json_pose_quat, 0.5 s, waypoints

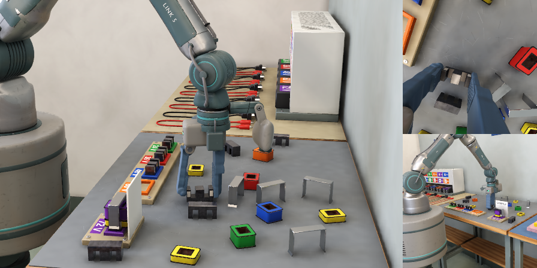R 455 -344 24, 0 -1 -100, 99 -15 1, 54. Camera 152 -1392 481, 25 92 -29, 97 -26 0
{"arm": {"position": [0.455, -0.344, 0.024], "rotation": [0.005, 0.759, 0.651, -0.001], "gripper": 0.054}}

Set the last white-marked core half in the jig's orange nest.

{"arm": {"position": [0.436, -0.329, 0.067], "rotation": [0.004, 0.647, 0.763, -0.001], "gripper": 0.030}}
